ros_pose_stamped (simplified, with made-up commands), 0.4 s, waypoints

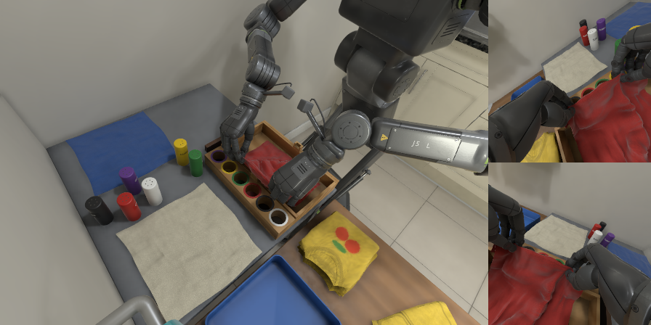R 501 69 85, 1 35 -94, 98 18 8, 0, tips 14 50 121, 23 57 125, 4 58 125, -13 52 122, -28 54 109. L 475 204 94, -5 -18 -98, -99 -10 7, 0, tips 18 -49 121, 20 -60 127, 4 -51 124, -12 -48 122, -27 -51 109. Base. Camera 755 425 608, -37 -50 -78, -86 50 8
right_pose: {position: {x: 0.5007, y: 0.0688, z: 0.0855}, orientation: {x: -0.626, y: -0.760, z: -0.140, w: 0.107}}
right_gripper: {position: 0.0000}
right_thumb: {thumb_x: 0.0144, thumb_y: 0.0495, thumb_z: 0.1205}
right_index: {index_x: 0.0233, index_y: 0.0567, index_z: 0.1254}
right_middle: {middle_x: 0.0041, middle_y: 0.0577, middle_z: 0.1254}
right_ring: {ring_x: -0.0125, ring_y: 0.0516, ring_z: 0.1217}
right_little: {little_x: -0.0280, little_y: 0.0536, little_z: 0.1093}
left_pose: {position: {x: 0.4750, y: 0.2043, z: 0.0940}, orientation: {x: 0.740, y: -0.666, z: 0.040, w: 0.083}}
left_gripper: {position: 0.0000}
left_thumb: {thumb_x: 0.0176, thumb_y: -0.0491, thumb_z: 0.1211}
left_index: {index_x: 0.0199, index_y: -0.0599, index_z: 0.1270}
left_middle: {middle_x: 0.0036, middle_y: -0.0512, middle_z: 0.1238}
left_ring: {ring_x: -0.0124, ring_y: -0.0484, ring_z: 0.1220}
left_little: {little_x: -0.0273, little_y: -0.0510, little_z: 0.1094}
base: {forward: 0.0000, left: 0.0000, turn_left: 0.000}

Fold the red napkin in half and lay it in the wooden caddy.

right_pose: {position: {x: 0.5008, y: 0.0684, z: 0.0856}, orientation: {x: -0.626, y: -0.759, z: -0.141, w: 0.107}}
right_thumb: {thumb_x: 0.0186, thumb_y: 0.0697, thumb_z: 0.1086}
right_index: {index_x: 0.0203, index_y: 0.0391, index_z: 0.1172}
right_middle: {middle_x: 0.0047, middle_y: 0.0483, middle_z: 0.1210}
right_ring: {ring_x: -0.0126, ring_y: 0.0516, ring_z: 0.1217}
right_little: {little_x: -0.0279, little_y: 0.0535, little_z: 0.1093}
left_pose: {position: {x: 0.4750, y: 0.2046, z: 0.0940}, orientation: {x: 0.741, y: -0.666, z: 0.040, w: 0.083}}
left_gripper: {position: 0.0001}
left_thumb: {thumb_x: 0.0191, thumb_y: -0.0712, thumb_z: 0.1089}
left_index: {index_x: 0.0196, index_y: -0.0358, index_z: 0.1167}
left_middle: {middle_x: 0.0048, middle_y: -0.0460, middle_z: 0.1214}
left_ring: {ring_x: -0.0124, ring_y: -0.0483, ring_z: 0.1221}
left_little: {little_x: -0.0272, little_y: -0.0510, little_z: 0.1094}
